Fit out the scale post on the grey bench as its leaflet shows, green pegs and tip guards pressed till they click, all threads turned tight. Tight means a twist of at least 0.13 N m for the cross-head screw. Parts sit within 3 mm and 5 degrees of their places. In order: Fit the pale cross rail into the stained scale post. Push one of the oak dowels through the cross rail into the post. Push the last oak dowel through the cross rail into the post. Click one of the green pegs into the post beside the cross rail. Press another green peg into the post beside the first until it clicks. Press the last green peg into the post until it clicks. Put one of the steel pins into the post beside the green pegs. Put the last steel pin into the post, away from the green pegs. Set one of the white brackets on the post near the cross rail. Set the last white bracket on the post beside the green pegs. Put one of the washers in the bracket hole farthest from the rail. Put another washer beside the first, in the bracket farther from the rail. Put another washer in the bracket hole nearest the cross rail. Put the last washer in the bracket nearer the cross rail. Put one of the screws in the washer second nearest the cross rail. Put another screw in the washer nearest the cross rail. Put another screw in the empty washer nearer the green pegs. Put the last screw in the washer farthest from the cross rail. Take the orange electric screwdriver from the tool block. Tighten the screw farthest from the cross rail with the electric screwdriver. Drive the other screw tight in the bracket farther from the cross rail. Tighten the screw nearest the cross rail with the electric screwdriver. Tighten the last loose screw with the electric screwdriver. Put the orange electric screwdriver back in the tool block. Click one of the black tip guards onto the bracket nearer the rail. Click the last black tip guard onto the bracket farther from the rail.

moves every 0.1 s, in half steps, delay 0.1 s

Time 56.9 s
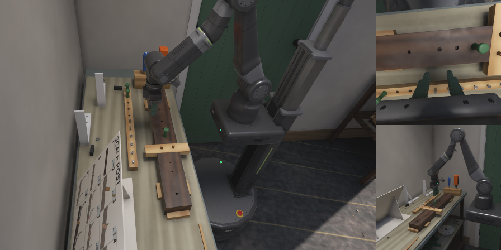C543 R490687466502600500523499403034e547557469

R436512587
R436514587
R435512586
R435510586
R434508584500500503500
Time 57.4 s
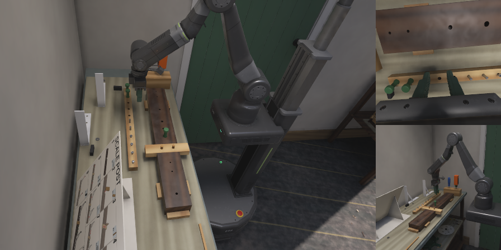C543 R472691489501600500523499403034e534564480

R437506581
R448504565
R463506546
R481508523
R496510507
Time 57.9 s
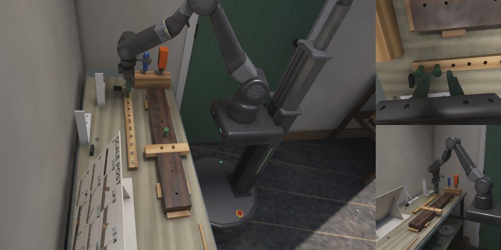C543 R460693504501600499523499403034e526570487

R501506499
hold
hold
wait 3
R503498497
hold
